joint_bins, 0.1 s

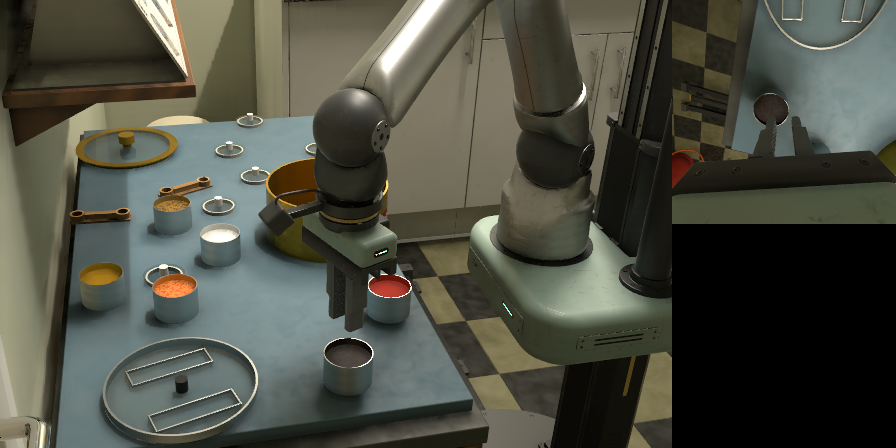R joints -35 24 5 94 -3 62 18, 448 328 917, 0 0 -100, 39 -92 0, 20. Torso joints 394. Base. Camera 638 1080 1452, -20 -86 -48, -98 22 2

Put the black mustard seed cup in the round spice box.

127 130 128 125 128 128 130 47 128 128 128 128
